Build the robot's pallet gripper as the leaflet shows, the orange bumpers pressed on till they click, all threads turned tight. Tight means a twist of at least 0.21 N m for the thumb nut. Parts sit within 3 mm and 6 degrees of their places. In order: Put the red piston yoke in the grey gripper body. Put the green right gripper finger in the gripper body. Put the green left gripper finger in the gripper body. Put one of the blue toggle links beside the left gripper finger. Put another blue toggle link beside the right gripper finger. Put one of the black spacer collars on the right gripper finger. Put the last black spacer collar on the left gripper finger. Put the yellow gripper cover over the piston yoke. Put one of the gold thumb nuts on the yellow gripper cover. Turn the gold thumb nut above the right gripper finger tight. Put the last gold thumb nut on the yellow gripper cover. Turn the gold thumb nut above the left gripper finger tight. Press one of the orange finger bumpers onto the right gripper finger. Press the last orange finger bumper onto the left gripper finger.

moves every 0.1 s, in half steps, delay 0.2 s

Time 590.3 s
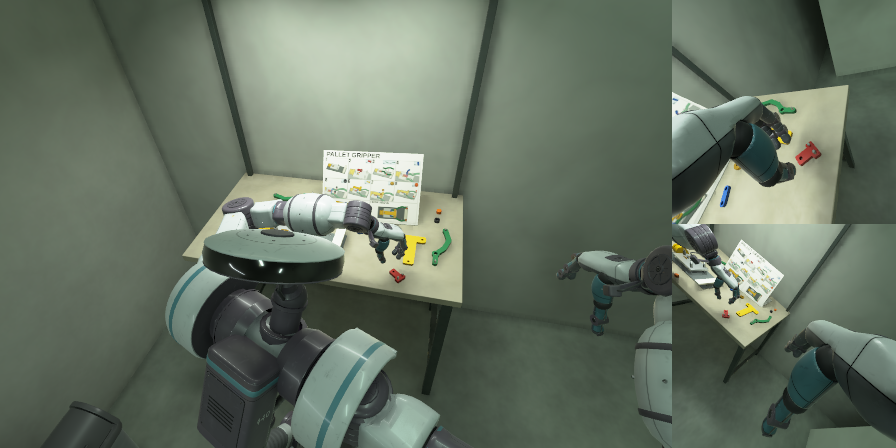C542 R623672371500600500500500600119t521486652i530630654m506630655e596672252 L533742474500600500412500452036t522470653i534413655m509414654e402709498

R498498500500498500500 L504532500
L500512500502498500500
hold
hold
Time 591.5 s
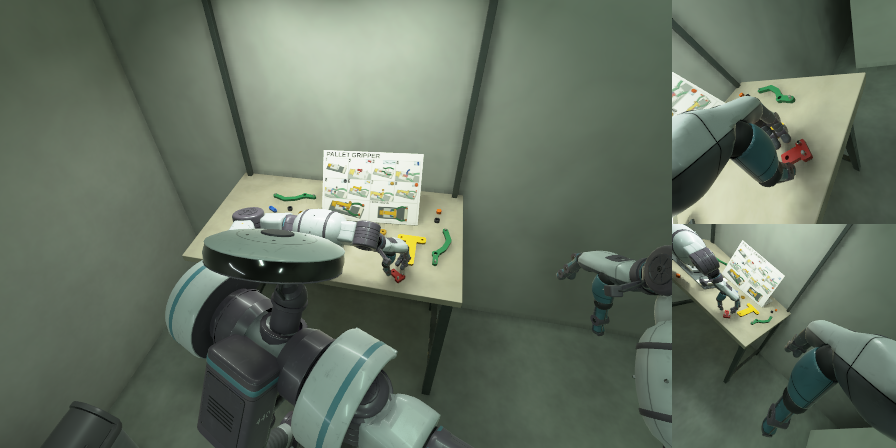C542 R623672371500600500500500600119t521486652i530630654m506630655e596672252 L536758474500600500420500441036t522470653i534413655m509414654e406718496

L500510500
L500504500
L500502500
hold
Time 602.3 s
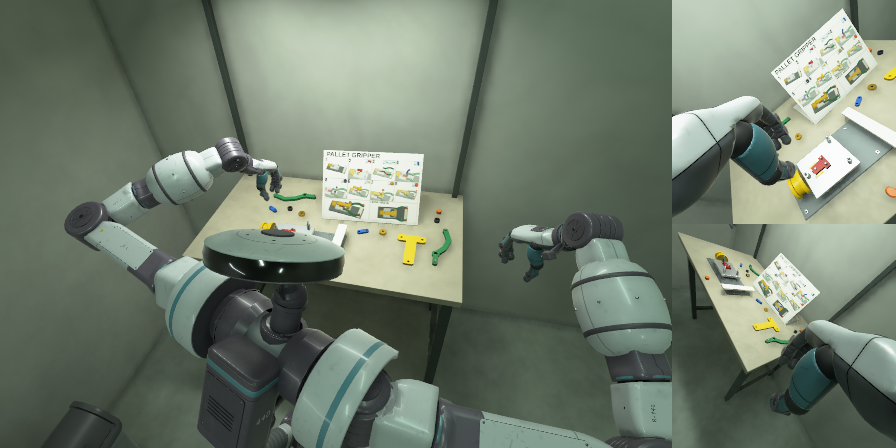C542 R612698421499600500464500593052t522519654i533590655m509594655e614680290 L424696520501600500454501411031t522468654i534417655m509416655e311669447

R474560613502476498500t500500499i500499500m500499500 L489412491500514502500
R474564611502476500500t500507499i500494499m500495499 L493434493498512500500
R476564613502478500500t500501500i500499500m500498500 L496454496498508500500
R476564613502478500500t500504500e492528615
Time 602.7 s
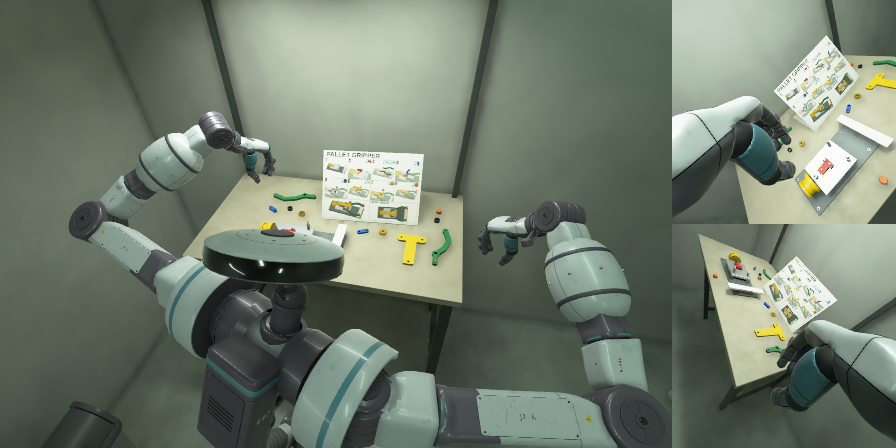C542 R607711444500600500450500586038t522527653i533585655m509587655e617686313 L421676518500600501444501417031t522468654i534417655m509416655e313670450

R474564613502478498500t500507499i500498500m500497499e486524618 L500496500
R474562613502478498500t501519496i499491498m499491497e480524618
R474566611502478498500t500499500i500501500m499500500e473528621
R476566611502478500500t500494501m500504501e465526622
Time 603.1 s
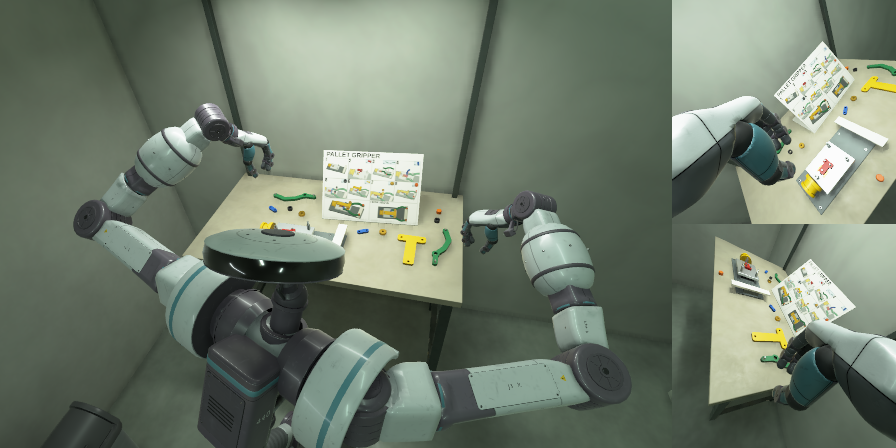C542 R602724466499600500437500577027t522534652i533582654m509582654e616692337 L421671517500600500442500419031t522468654i534417655m509416655e314670452

R475566609502478500500
R477568604502478498500
R478564594502480498500
R481558582500484498500
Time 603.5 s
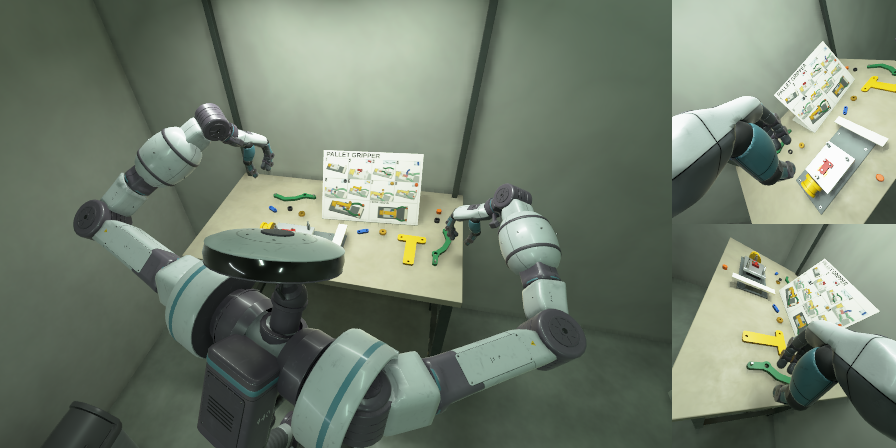C542 R597737488499600500425499566031t522532653i533584654m509584654e609697362 L421672517500600500442500419031t522468654i534417655m509416655e314670452

R486552566500488498500
R490544547502492498500
R496532526502494498500
R499514512502498498500
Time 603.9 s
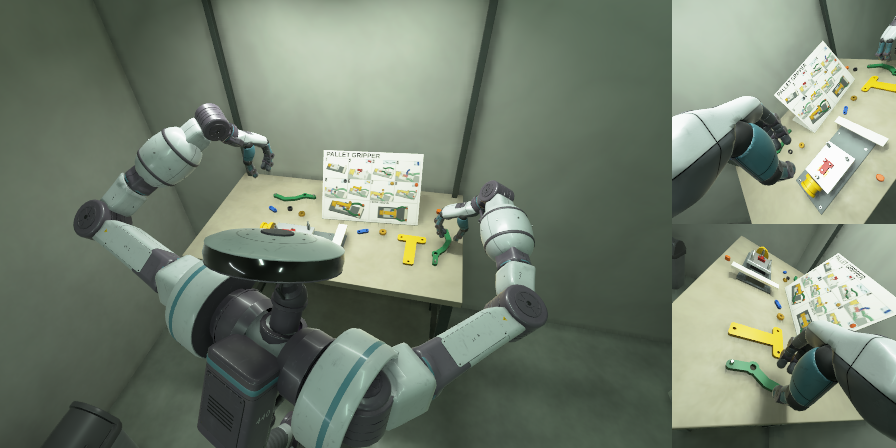C542 R593749504499600499418500558032t522532653i533584654m509584654e598701383 L421672518500600500442500419031t522468654i534417655m509416655e314670452

hold
hold
hold
R502518496
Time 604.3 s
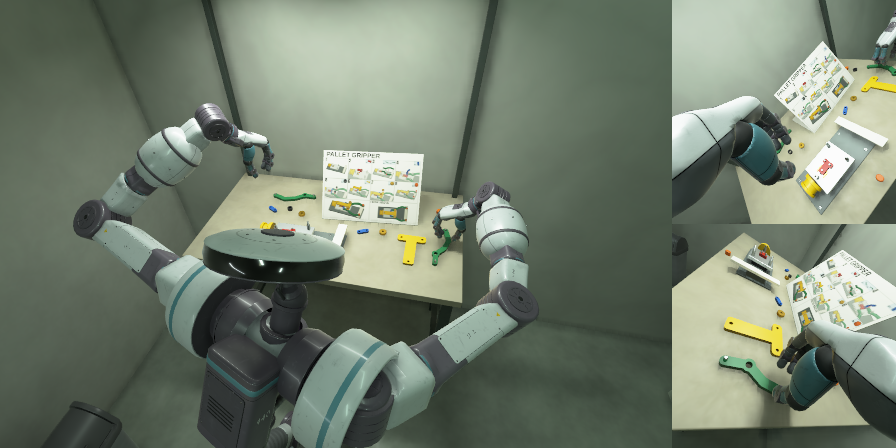C542 R593752507500600500417500556032t522532653i533584654m509584654e595703387 L421672517500600500442500419031t522468654i534417655m509416655e314670452

R501536494e503512492
R501548494 L500500500
R502542496
R502536498
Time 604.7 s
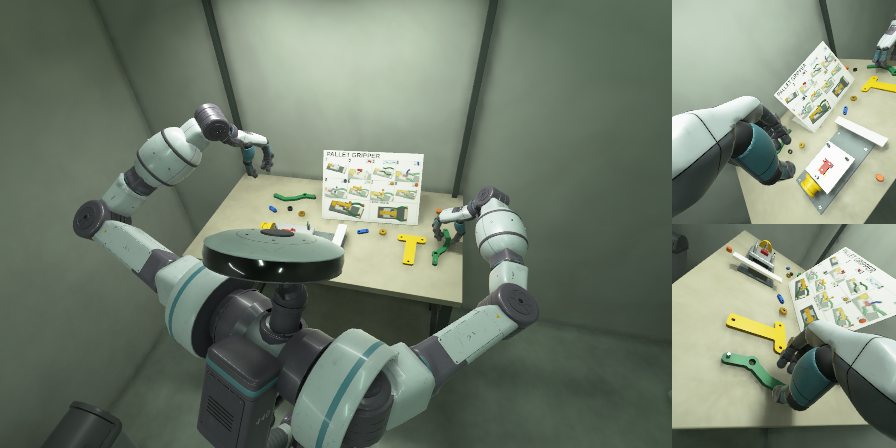C542 R593756506500600500417500556032t522532653i533584654m509584654e595704386 L421672517500600500442500419031t522468654i534417655m509416655e314670452

R500526498
R500514500
R500510500
hold
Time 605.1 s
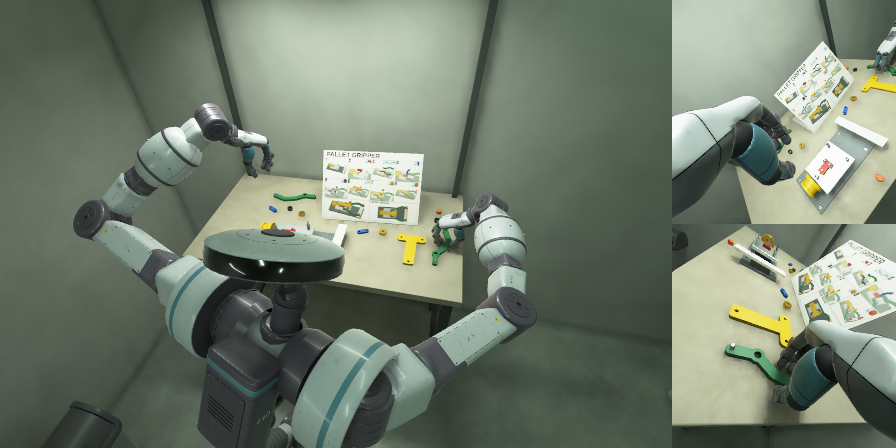C542 R593762505500600500417500556032t522532653i533584654m509584654e595707386 L421671517500600500442500419031t522468654i534417655m509416655e314670452

hold
Rt499499501
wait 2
Rt499503500i500497500m500497500
Rt500505500i500495500m500496500
Rt500505500m500496500
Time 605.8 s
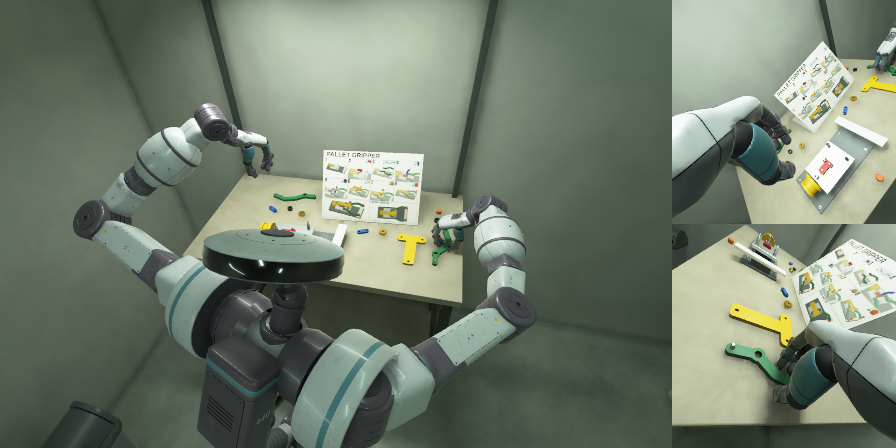C542 R593763505500600500417500556031t522532653i533584654m509584654e595707386 L421671517500600500442500419031t522468654i534417655m509416655e314670452

Rt500506500i500495500m500496501
Rt500506499i500495500m500496500
Rt499506499i500501500m500495500
Rt500506500i500502500m500495500
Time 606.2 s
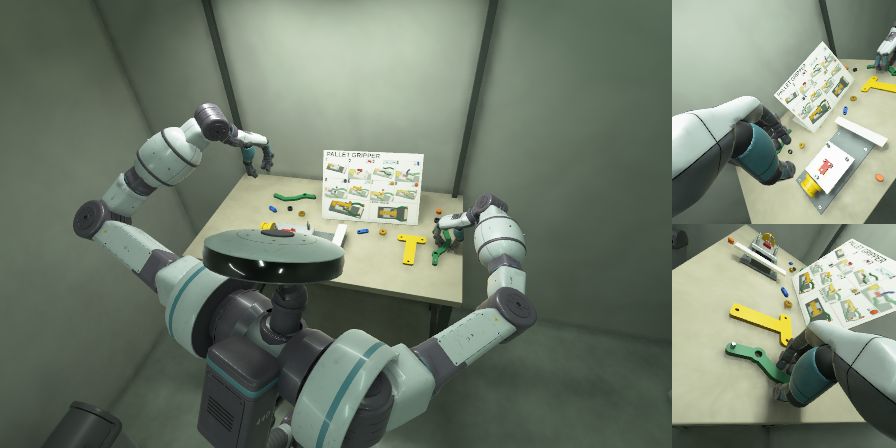C542 R593763505500600500417500556024t522535654i534579655m509580654e595707386 L421671517500600500442500419031t522468654i534417655m509416655e314670452

Rt499500500m500498500
Rt500509497i499494499m500497498
Rt501518494i499489497m499492496
Rt503526491i498486496m499489495
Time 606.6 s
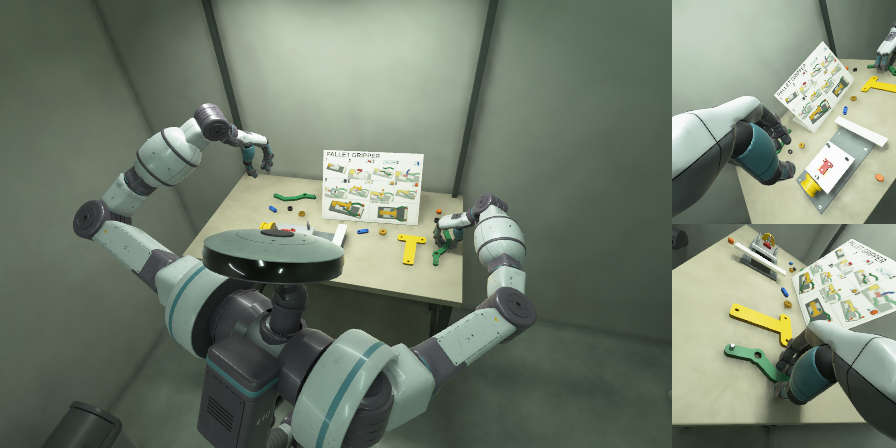C542 R593763505500600500417500556019t522538654i534579655m509576655e595707386 L421671517500600500442500419031t522468654i534417655m509416655e314670452

Rt502524492m499489495
R498504500m499488495
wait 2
Rm500489495
hold
R500502500
R500486500
R496468500
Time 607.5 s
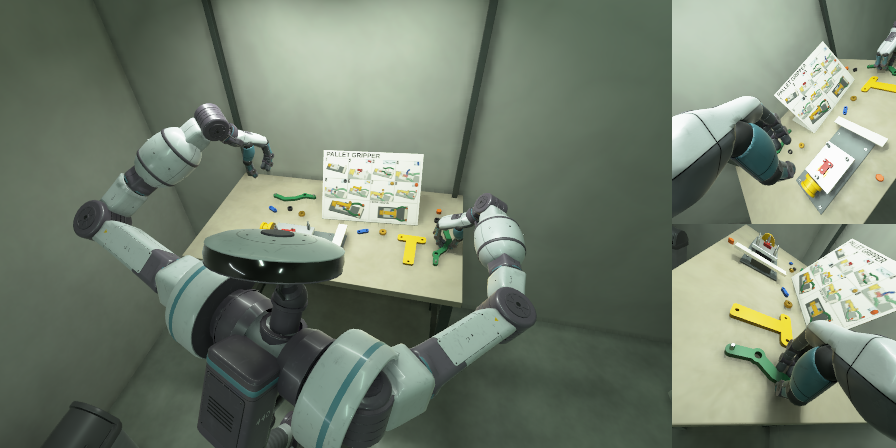C542 R593763505500600500417500556014t521540653i533575654m509575654e595707386 L421671517500600500442500419031t522468654i534417655m509416655e314670452

R476454500500508500500
R449452496500518500500e525486468
R419456493500528500500e530490455
R399460491500534502500e530492453
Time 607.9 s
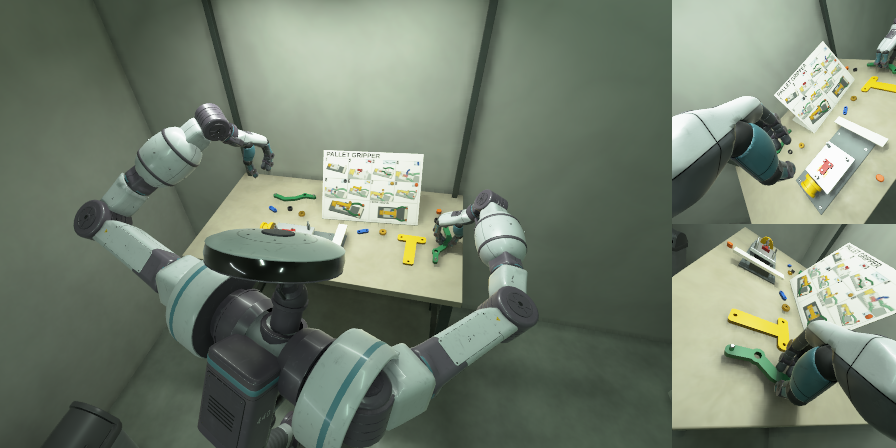C542 R592758505500600500418500558014t521540653i533575654m509575654e596706385 L421672518500600500442500419031t522468654i534417655m509416655e314670452

R383466490500538502500e525492460
R377468491500542502500e519488470
R371468491502542502500e513484483
R371470491502542502500
